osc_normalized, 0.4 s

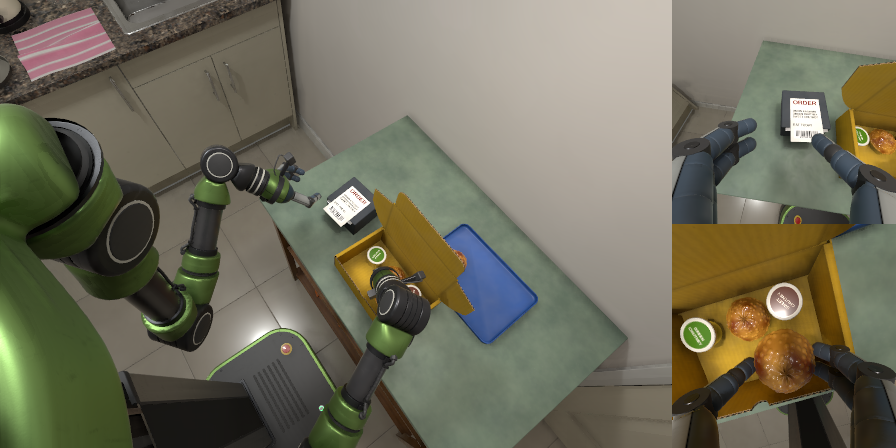R 456 -12 955, 16 -5 -99, -20 -98 2, 58, tips 0 -37 145, 12 38 147, -12 37 147. L 430 314 1065, 70 5 -71, 8 -100 0, 59, tips 0 39 145, 12 -37 147, -12 -38 147. Base. Camera 223 -109 1830, 25 35 -90, 83 -56 1

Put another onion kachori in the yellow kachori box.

[0.014, -0.001, -0.298, 0.000, 0.000, 0.000, 0.32, 0.000, 0.000, 0.000, 0.000, 0.000, 0.000, 0.000, 0.000, 0.000, 0.000, 0.000, 0.000, 0.000, 0.000, 0.000, 0.06, 0.000, 0.000, 0.000, 0.000, 0.000, 0.000, 0.000, 0.000, 0.000, 0.000, 0.000, 0.000]
